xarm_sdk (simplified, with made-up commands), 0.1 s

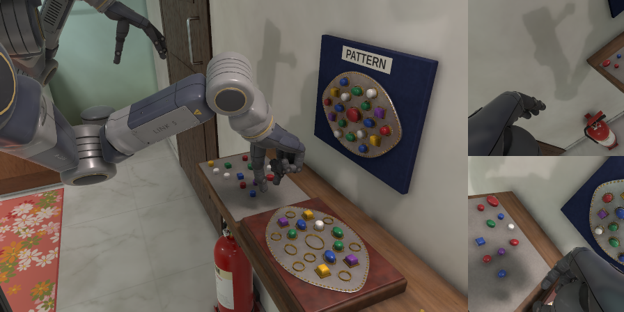R 484 -112 70, -5 -2 -100, 94 34 -5, 9, tips 15 29 124, 15 64 125, 7 44 74, -10 41 66, -22 39 60. L 334 341 232, 0 0 -100, -100 0 0, 96, tips 15 12 123, 21 -106 124, 4 -106 125, -13 -107 122, -28 -104 102. Base. Camera 228 -611 424, 31 83 -47, 93 -37 -4
right.set_servo_cartesian([483.9, -112.3, 70.3, -176.9, 0.0, 109.9])
right.set_gripper_position(82)
right.move_thumb(14.7, 29.5, 124.5)
right.move_index(15.4, 63.8, 125.4)
right.move_middle(6.5, 43.7, 74.0)
right.move_ring(-10.1, 40.5, 66.2)
right.move_little(-21.6, 39.4, 59.9)
left.set_servo_cartesian([333.7, 341.2, 231.9, 179.9, 0.2, -90.0])
left.set_gripper_position(850)
left.move_thumb(15.0, 12.0, 123.1)
left.move_index(21.1, -105.7, 124.2)
left.move_middle(4.0, -106.2, 125.3)
left.move_ring(-12.5, -106.9, 121.5)
left.move_little(-28.1, -104.4, 102.2)
base.move(0.0, 0.0, 0.0)

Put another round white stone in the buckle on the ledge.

right.set_servo_cartesian([474.5, -65.7, 69.0, -177.3, -0.2, 109.9])
right.set_gripper_position(84)
right.move_thumb(14.8, 29.9, 124.5)
right.move_index(14.8, 64.7, 125.8)
right.move_middle(6.5, 43.1, 73.3)
right.move_ring(-10.2, 40.6, 65.7)
right.move_little(-21.4, 39.4, 60.0)
left.set_servo_cartesian([333.6, 341.1, 231.8, 179.9, 0.2, -90.0])
base.move(0.2, 0.0, 0.0)
